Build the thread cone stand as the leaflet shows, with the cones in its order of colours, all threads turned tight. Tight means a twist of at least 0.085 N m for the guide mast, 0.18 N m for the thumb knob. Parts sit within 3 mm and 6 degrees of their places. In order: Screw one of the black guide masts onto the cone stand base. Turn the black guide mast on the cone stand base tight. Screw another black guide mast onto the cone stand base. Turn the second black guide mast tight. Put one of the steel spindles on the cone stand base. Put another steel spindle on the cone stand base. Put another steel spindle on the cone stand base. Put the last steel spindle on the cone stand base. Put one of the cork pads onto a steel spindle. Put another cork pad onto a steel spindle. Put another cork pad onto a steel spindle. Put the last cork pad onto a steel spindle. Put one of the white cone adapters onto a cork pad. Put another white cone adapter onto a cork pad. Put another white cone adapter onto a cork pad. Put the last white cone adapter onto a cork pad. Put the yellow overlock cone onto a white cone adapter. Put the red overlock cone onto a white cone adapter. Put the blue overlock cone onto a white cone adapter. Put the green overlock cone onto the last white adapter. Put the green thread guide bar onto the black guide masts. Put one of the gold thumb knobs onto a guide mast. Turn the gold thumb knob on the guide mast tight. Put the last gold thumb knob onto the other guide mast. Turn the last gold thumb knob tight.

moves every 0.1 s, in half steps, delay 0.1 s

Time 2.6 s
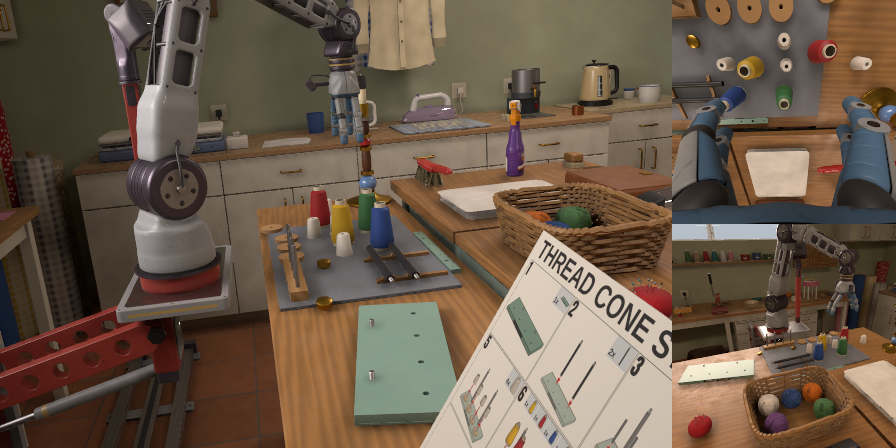C516 R505551631500600500486500599126t518426647i518574647m482574647r482426647e436456575

hold
B500497500
B500488500
B500476500
B501463500
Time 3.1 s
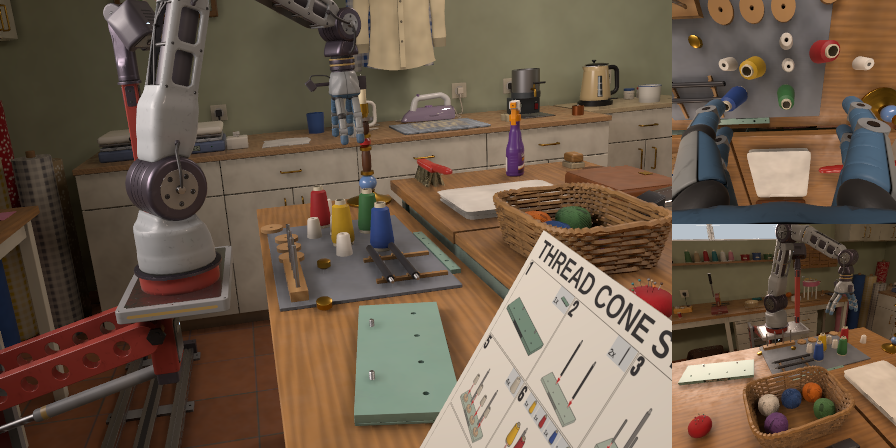C516 R505551627500600500486500599126t518426647i518574647m482574647r482426647e437456571

B501452500
B500443499
B500436499
B501431499
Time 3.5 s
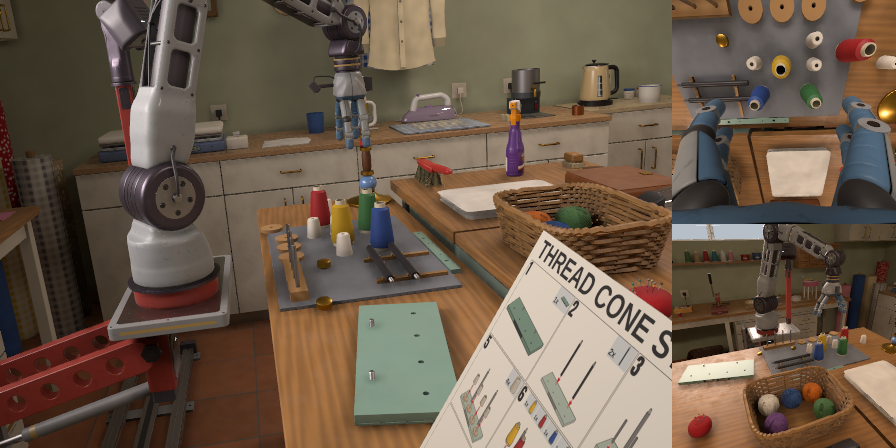C516 R509551605500600500486500599126t518426647i518574647m482574647r482426647e440456549

B501429500
B501430500
B501434500
B501439499
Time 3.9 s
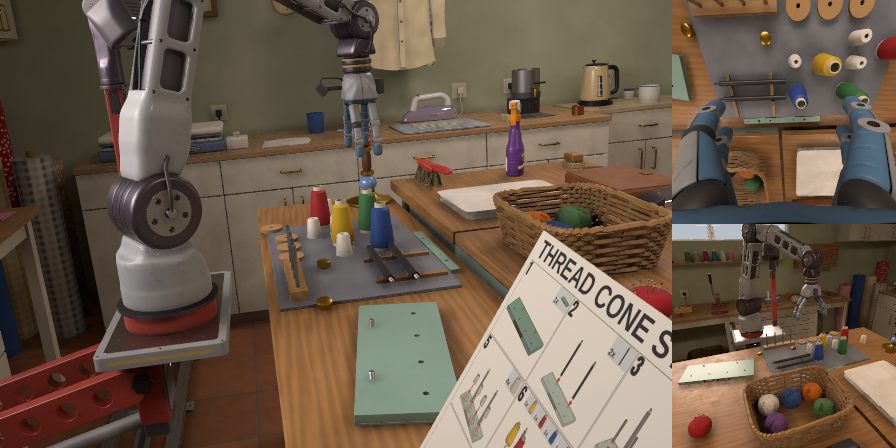C516 R514551574499600500486500599126t518426647i518574647m482574647r482426647e444456521

B501446499
B501455500
B500466500
B500478500
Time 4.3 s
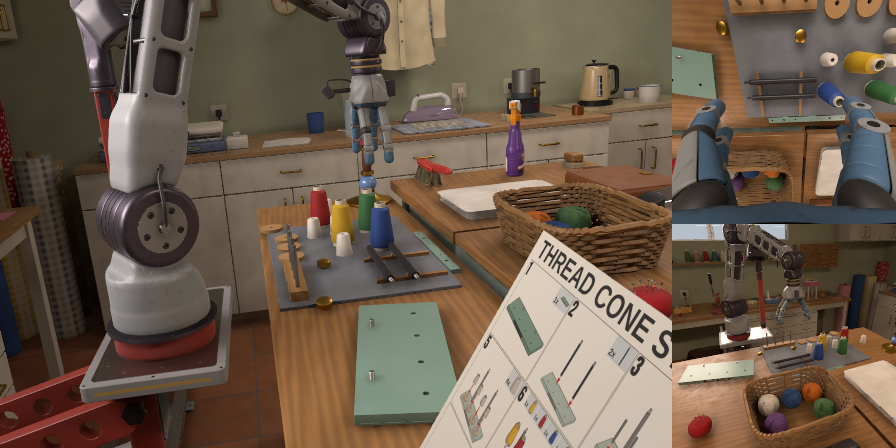C516 R516551558499600500486500599126t518426647i518574647m482574647r482426647e447456502

hold
hold
hold
hold
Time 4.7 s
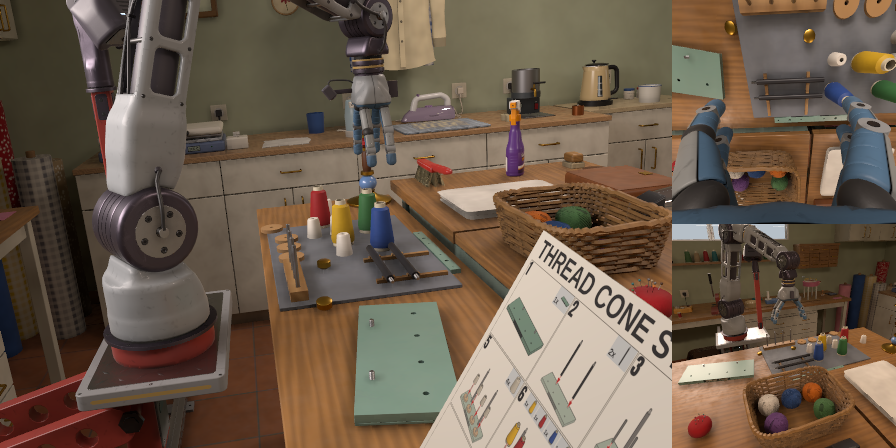C516 R517551556499600500486500599126t518426647i518574647m482574647r482426647e448456500

hold
hold
R500494500e498494500
R498484500e498484500
R498470499e496472501
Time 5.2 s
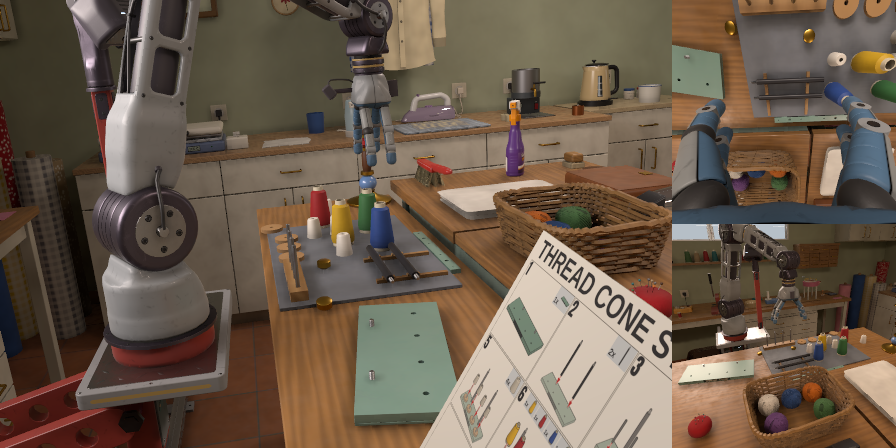C516 R517549556500600500486500599126t518426647i518574647m482574647r482426647e448455500

R498460499e494462501
R498448499e492458502
R498446500e492458502
R498450500e492460502
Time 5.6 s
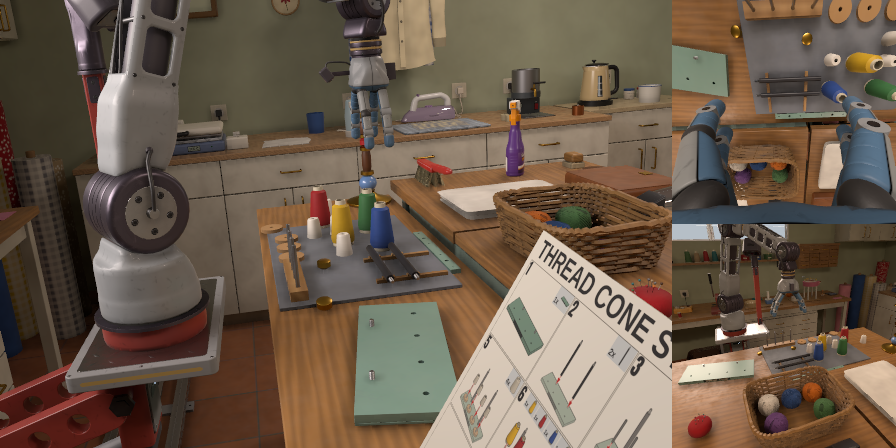C516 R516540556499600500486500599126t518426647i518574647m482574647r482426647e446447500

R500456500e495460503
R498456500e495460503
R500456500e495460503
R500454500e493460504
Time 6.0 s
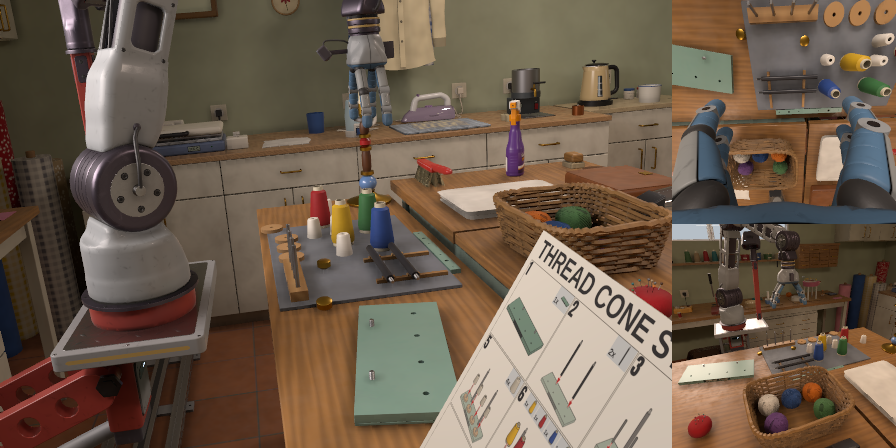C516 R516531556499600500486500599126t518426647i518574647m482574647r482426647e445439501

R500458498e495460503
R498458500e493460504
R500458500e493462506
R500456500e493462506
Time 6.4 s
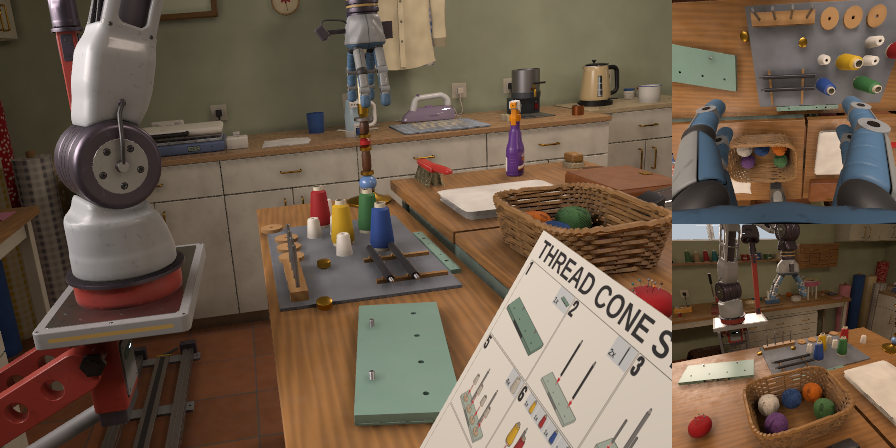C516 R516522556499600500486500599126t518426647i518574647m482574647r482426647e444431502

R500456500e493462506
R500454500e493462506
R500454500e493464506
R502456500e493466506
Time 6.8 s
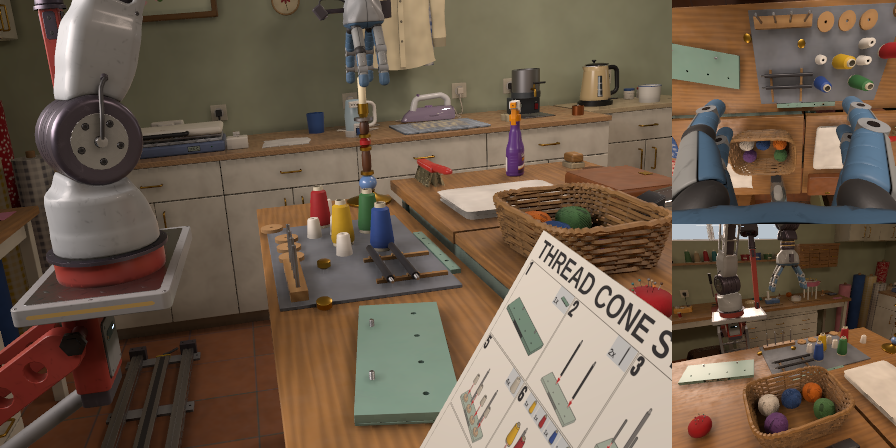C516 R516513556499600500486500599126t518426647i518574647m482574647r482426647e442423503

R502462500e496468507
R504470501e498470509
R504480501e500478508
R506492500
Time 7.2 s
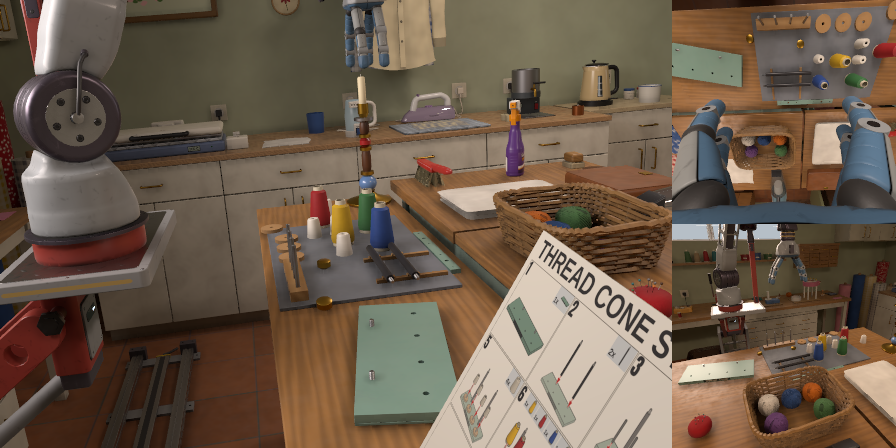C516 R516506556499600500486500599126t518426647i518574647m482574647r482426647e441418505

hold
hold
hold
R498498500
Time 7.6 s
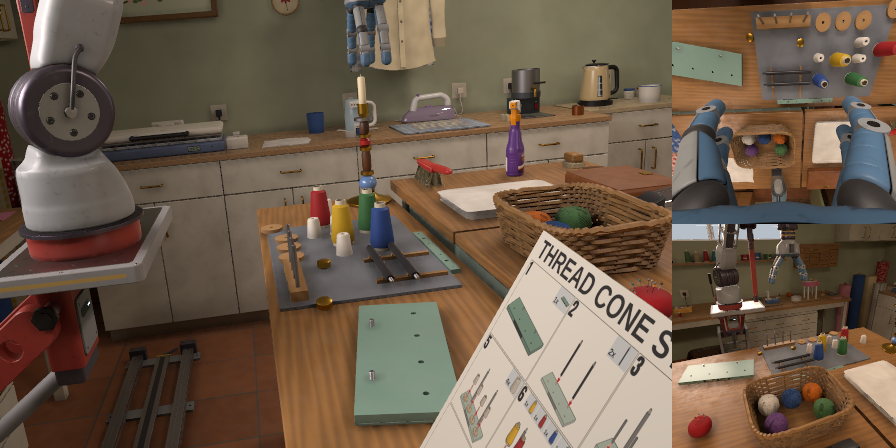C516 R517506556499600500486500599126t518426647i518574647m482574647r482426647e442418505

Rt500501500
R498506500500496500500t500504500i500496500m500496500r500504500
R500518500500490500500t500507500i500493500m500493500r500507500
R500552498500474500500t500509500i500490500m500490500r500510500
R499590496500454498500t500510500i500490500m500490500r500510500
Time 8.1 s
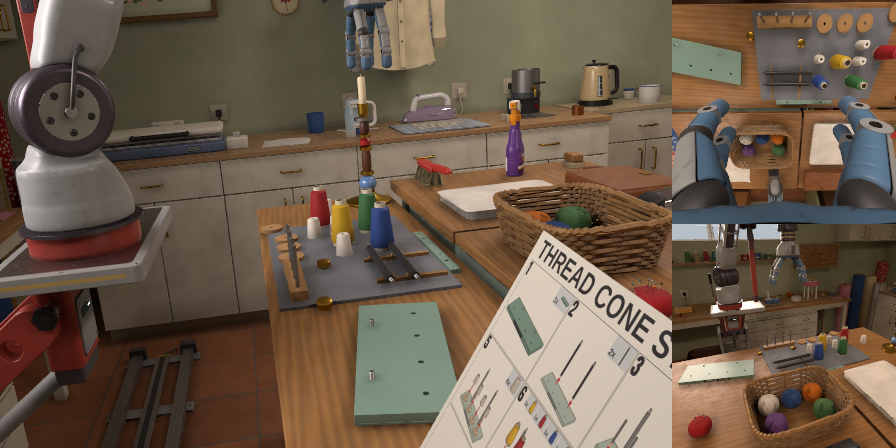C516 R517510556500600500478500598117t518434647i518566647m482566647r482434647e443418505

R499618494500440500500t500508500i500490500m500490500r500510500
R497626497500436500500t500507500i500489500m500490500r500510500
R499630496500436500500t500505500i500489500m500489500r500511500
R497630497500436498500t500506500i500489500m500489500r500511500
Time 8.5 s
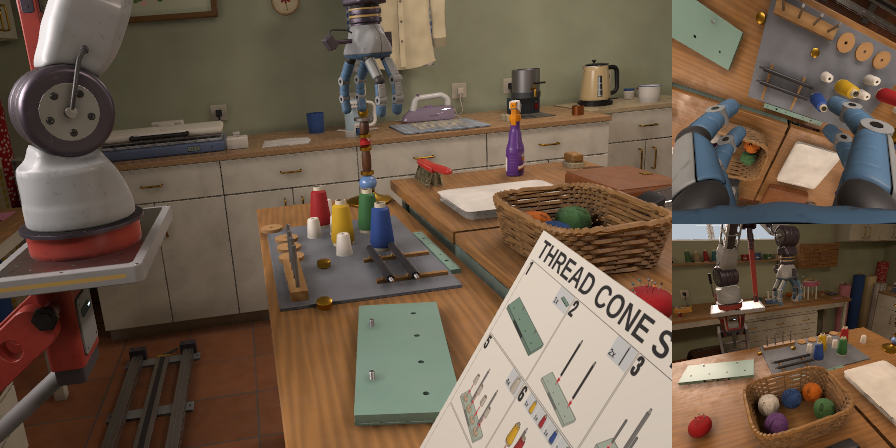C516 R516535555500600500440500580093t518444647i518553647m482553647r482447647e450423510

R499630496500436500500t500506500i500489500m500489500r500511500
R500628498500436500500t500507500i500489500m500489500r500511500
R500628498500436500500t500508500i500489500m500489500r500511500
R497628497502434500500t500509500i500489500m500489500r500511500
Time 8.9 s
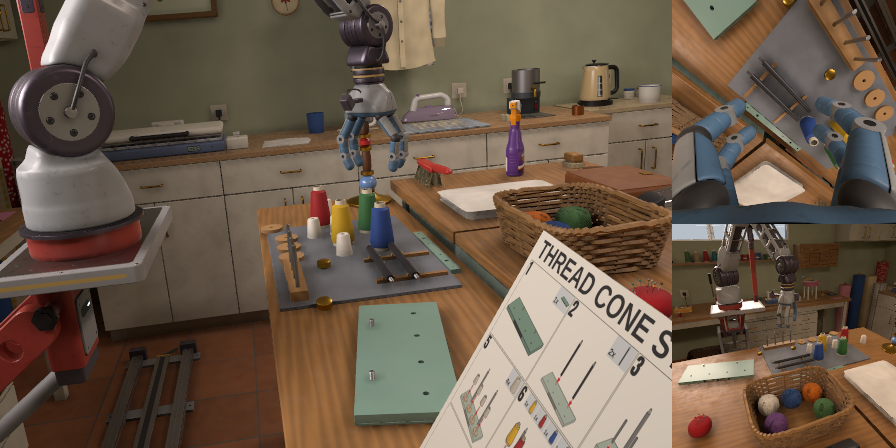C516 R516561554499600500411500546072t518452647i518540647m482540647r482460647e461432517

R500630498502434500500t500509500i500489500m500489500r500511500
R499630496500436498500t500508500i500488500m500488500r500512500
R498620499500440498500t500509500i500493500m500489500r500507500
R498604499500448500500t500510500i500494500m500494500r500506500
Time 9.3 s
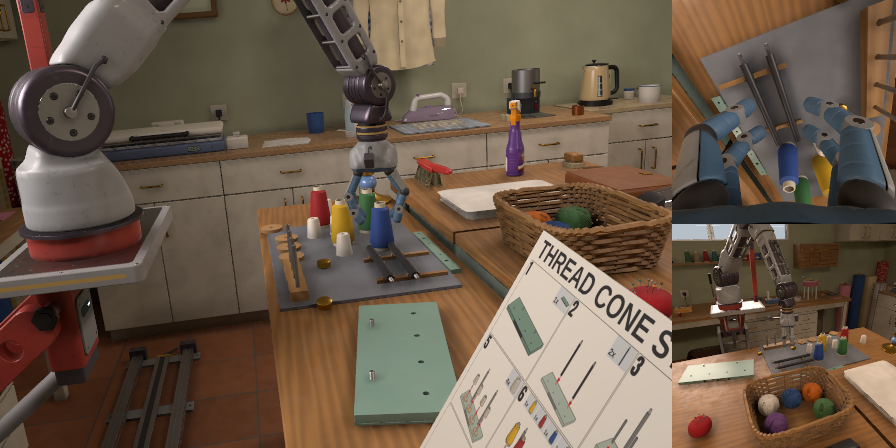C516 R516587554500600500400500503048t518463647i518527647m482527647r482473647e472446524

R500574498502464500500t500511500i500496500m500496500r500504500
R500542498502480500500t500506500
R500516500500492498500t500506500
Rt500503499i500496499m500496499r500504499
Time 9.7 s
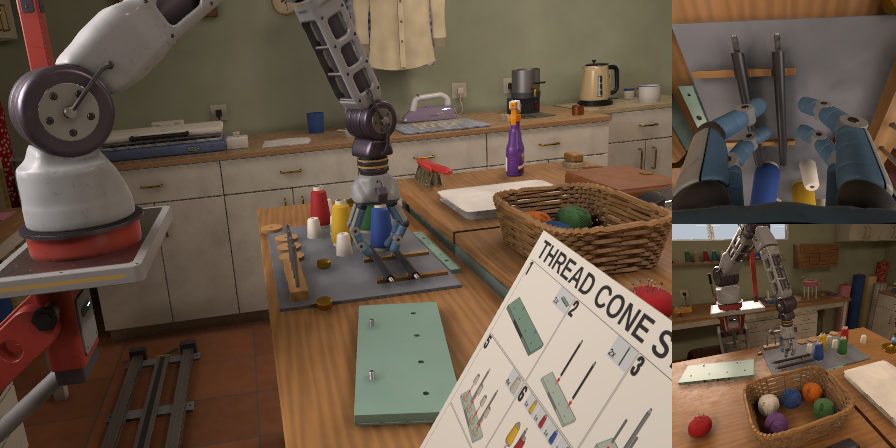C516 R516598553500600500401500485034t518474647i518523647m482523647r482476647e477453527

R500500502500500500500t500503500i500500499m500501500r500500499
Rt500502500m500501500
Ri500501500r500499500
hold
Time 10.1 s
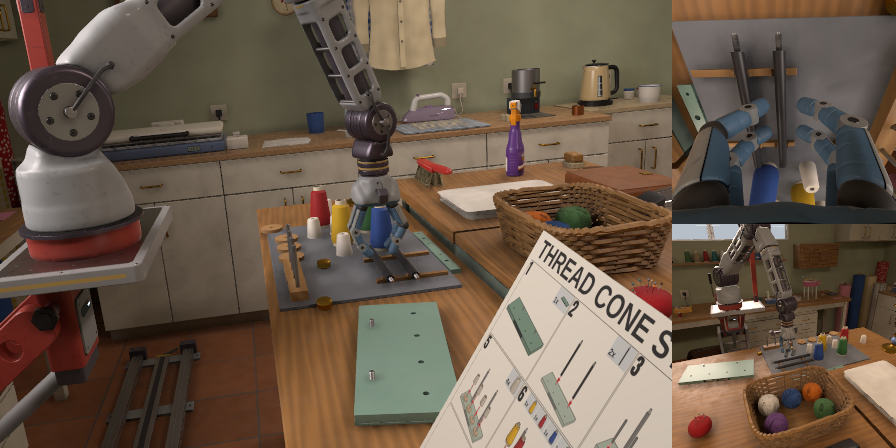C516 R516598553500600500401500485030t518477647i518523646m482523647r482477646e477453527

hold
R502502500
R502508501
R504522501
R505536503500502500500
R504540501
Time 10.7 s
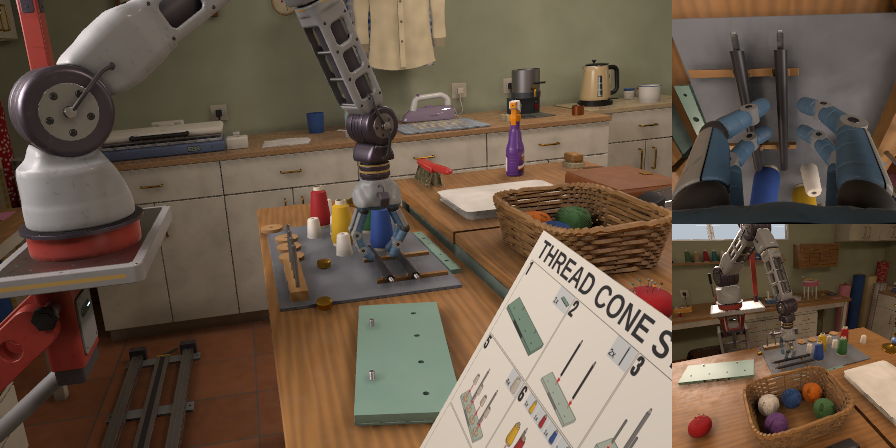C516 R517602554500600500401500485030t518477647i518523646m482523647r482477646e479456528

R502534500
R500522500
R500512500
hold
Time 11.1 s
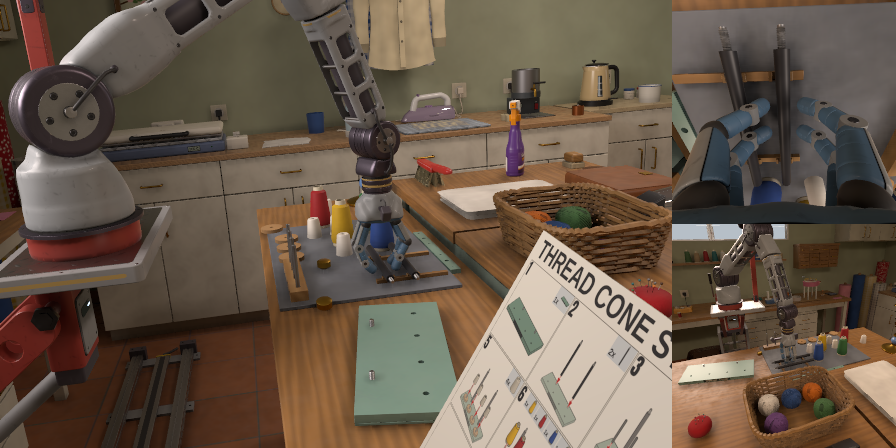C516 R517607554500600500401500486030t518477647i518523646m482523647r482477646e481460530

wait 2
Rt500504500i500497500m500496500r500503500
Rt500506500i500496500m500494500r500504500
Ri500496500r500504500
Rt500506500i500496500m500494500r500504500
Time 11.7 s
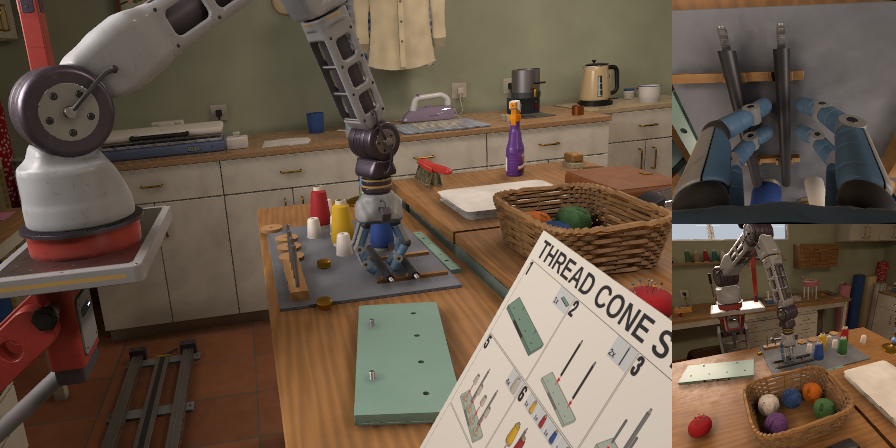C516 R517607554500600500401500486023t518482647i518520646m482519647r482480646e481460529

Rt500506500i500496500m500494500r500504500
Rt500506500i500496500m500494500r500504500
Rt500501499i500496500m500497499r500504500
Rt500500499i500496500m500499499r500504500
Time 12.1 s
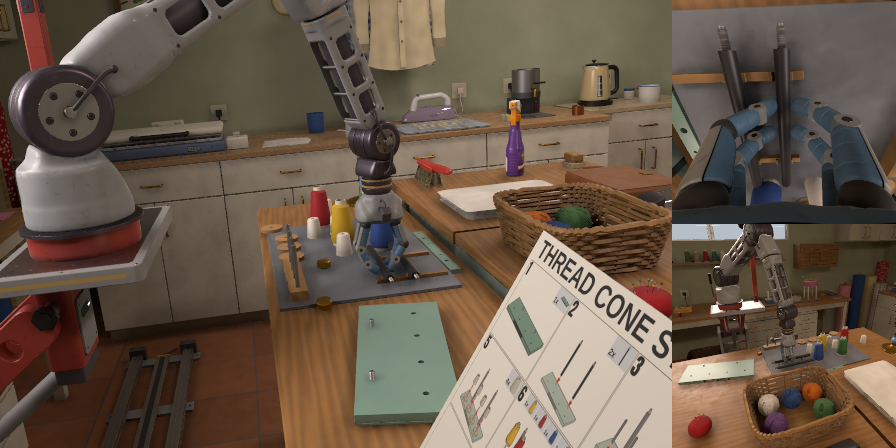C516 R517607554500600500401500486014t518486648i518516646m482515648r482484646e481460529

Ri500496500r500504500
Rt500506498i500494498m500492497r500506498
Rt500517493i500480490m500476489r500520490
Rt500526486i500467480m500464479r500533480
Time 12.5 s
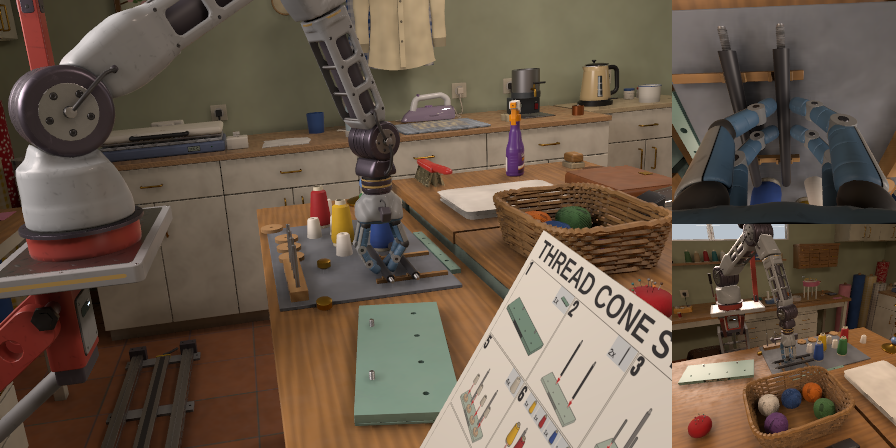C516 R517607554500600500401500486011t518486647i518513646m482514647r482486646e481460529

R500498500t500528484i500464477m500462476r500536477
R500494500t500527485
R500478500
R500452500
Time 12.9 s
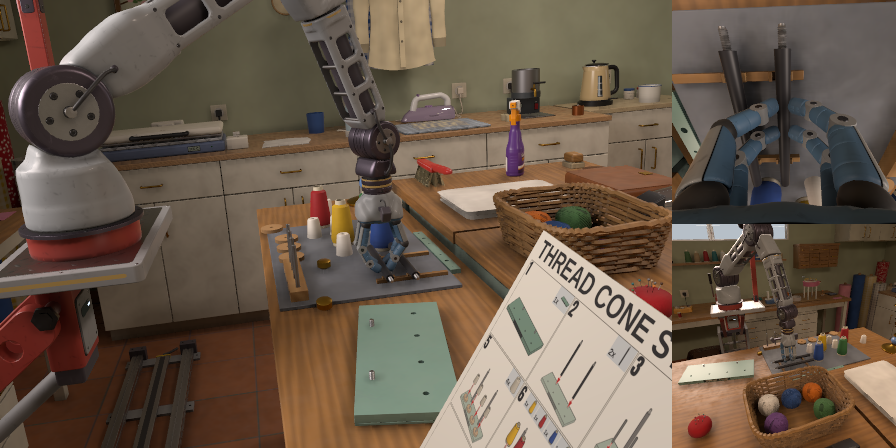C516 R517606554500600500401500486008t518488646i518512645m482512646r482488645e480459529

R500424498500500498500
R498402490496500499500
R496396476489502499500
R494404458481504499500
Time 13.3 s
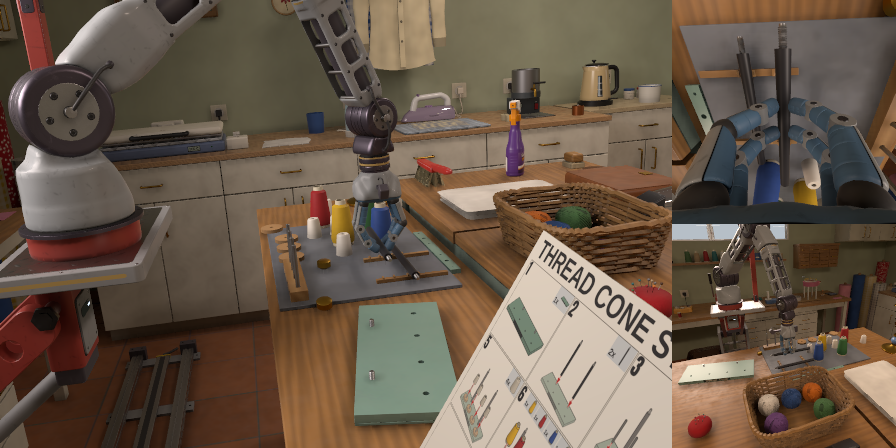C516 R517590552501600498401500486008t519488646i518512645m482512646r482488645e472446524

R490426435470506497500
R486446411460508496500
R483466391451512496500
R480482377446512497500
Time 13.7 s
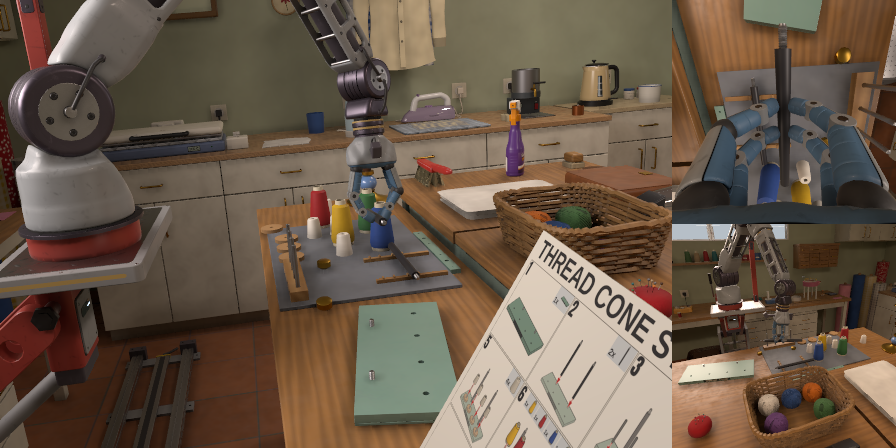C516 R514576537502597477400500490008t519488646i518512645m482512646r482488645e466438521

R480490369442512498500
R481492367439512497500
R481494365438512499500
R479496365438512501500
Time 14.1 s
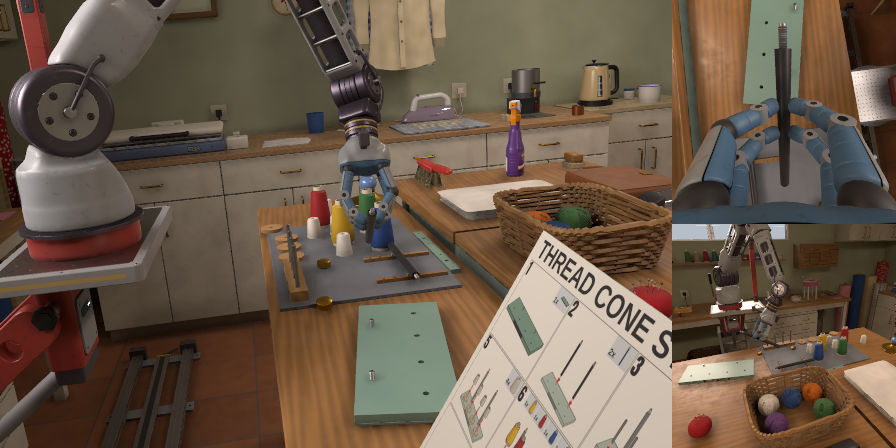C516 R510573510501581442400500499008t519488646i518512645m482512646r482488645e470442521

R478496363438514501500
R478496363439514503500
R480496363439512505500
R480496363440512507500
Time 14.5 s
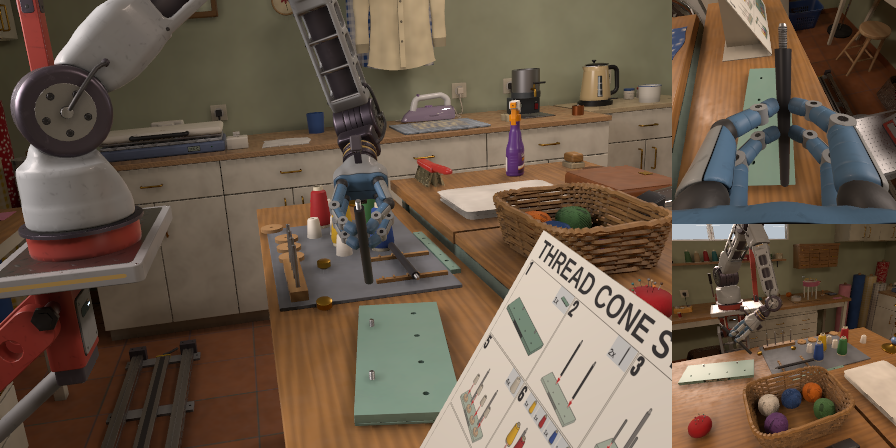C516 R506571483493551414400500508008t519488646i518512645m482512646r482488645e481452519

R478498363440512507500
R479500367442512508500
R482506387451510508500
R487516415465508507500
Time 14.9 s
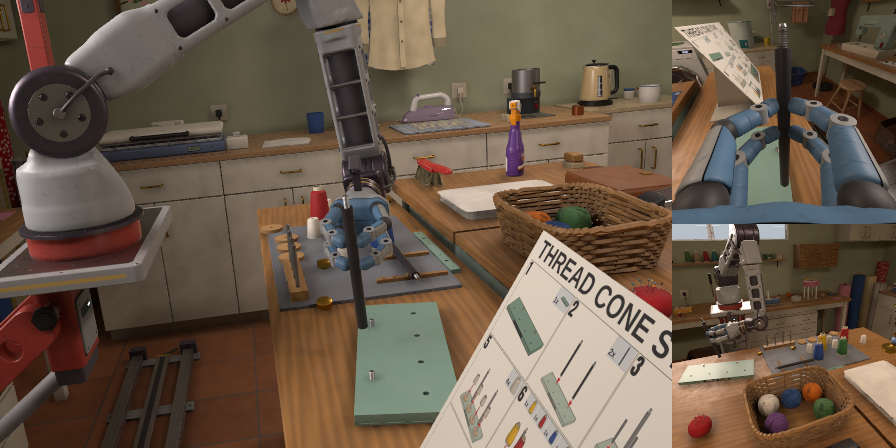C516 R502569456484514402401500516008t519488646i518512645m482512646r482488645e496469509

R492520451478504503500
R496516476
R499508494496500501500
hold
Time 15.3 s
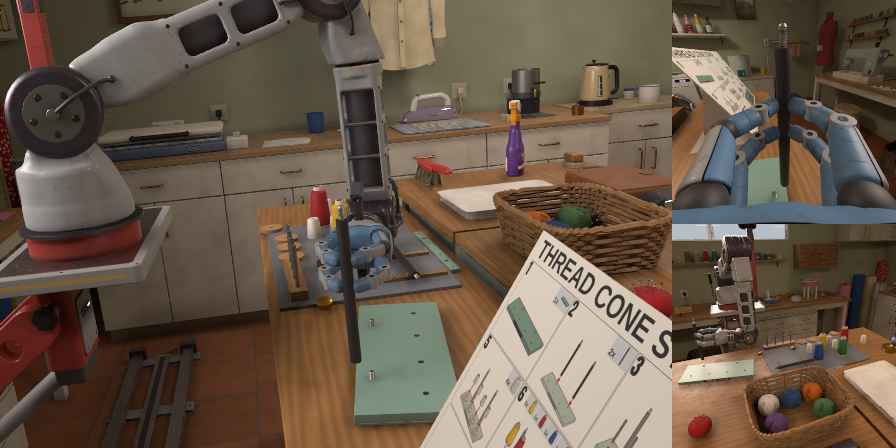C516 R501571446481501402402500519008t519488646i518512645m482512646r482488645e500477505

R500502500
hold
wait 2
R505498503
R512496505
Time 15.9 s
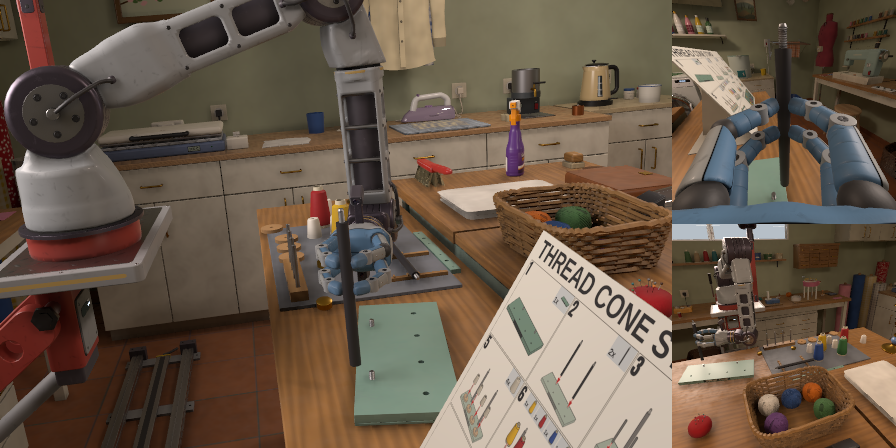C516 R501572446481500402402500519008t519488646i518512645m482512646r482488645e500478505

R523494509500500502500
R530492511
R525496508500500502500
R515502502
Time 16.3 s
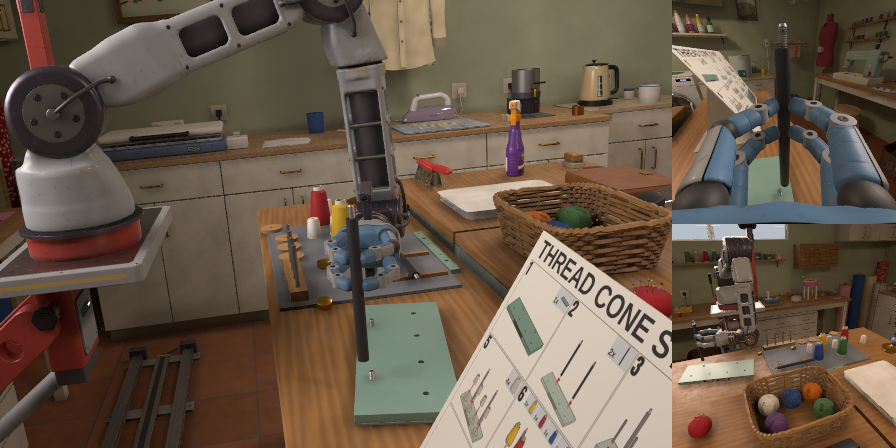C516 R505570448481500402402499519008t519488646i518512645m482512646r482488645e500477505

R505508497
R501508496
R499510496
R500510498
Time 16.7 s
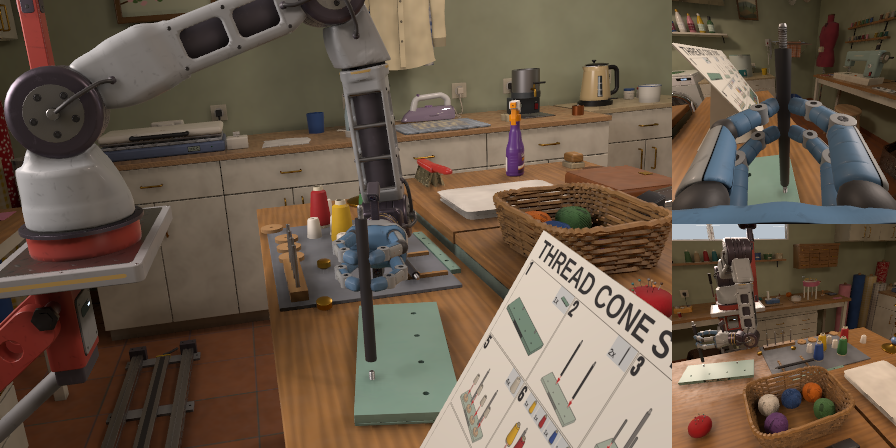C516 R507572448481500402402499519008t519488646i518512645m482512646r482488645e501479504

R500510500
R500508502
hold
hold
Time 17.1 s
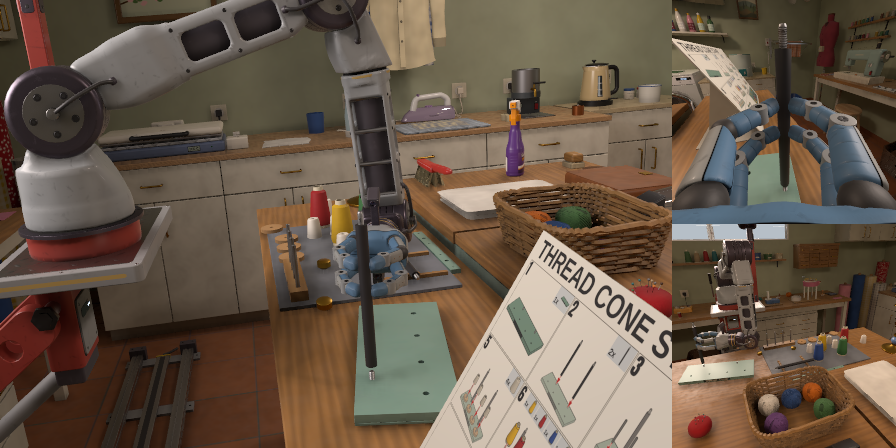C516 R507574448481500402402499519008t519488646i518512645m482512646r482488645e501480505

hold
Rt500513494i500480491m500480491r500520491
Rt500499500i500499500m500499500r500501500
Ri500501500m500501500r500499500
hold
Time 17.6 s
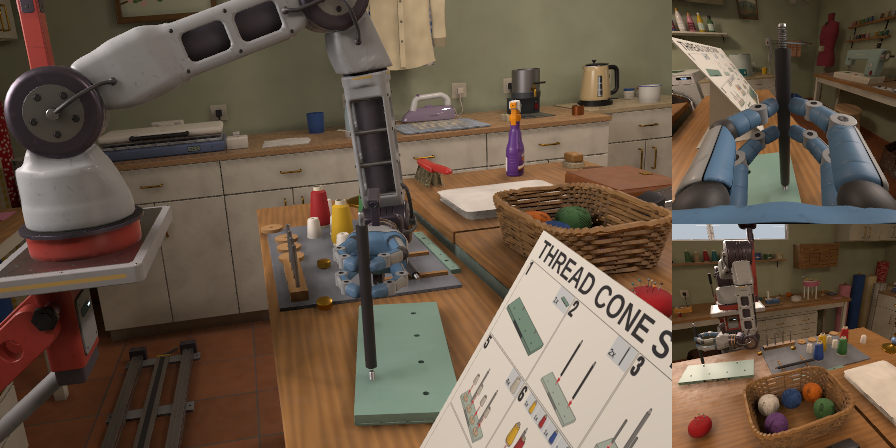C516 R507574448481500402402499519011t519486646i518513646m482513647r482486646e501480505

Rt500500499i500500499m500500499r500500499
Ri500500499m500500499r500500499
Rt500496500i500504500m500504500r500496500
Rt500493500i500507500m500508500r500493500
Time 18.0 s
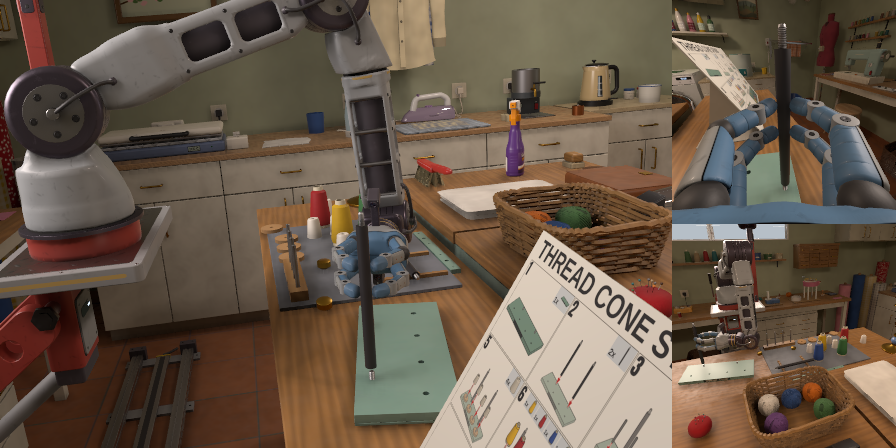C516 R507574448481500402402499519014t518485646i518515646m482515646r482485646e501480505

Ri500506501r500494501
Rt500497501m500504501r500497501
Rm500501501
R500498500504500501500
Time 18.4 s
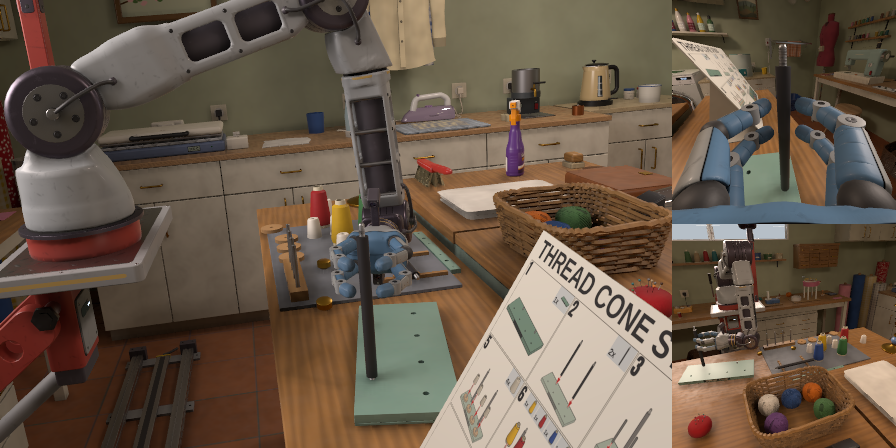C516 R507574448481500402402499519026t518479647i518521646m482522647r482479647e501480505

R500496502514502499500m500499500
R503492503527506493500
R503488505541510490500
R503484505552514487500
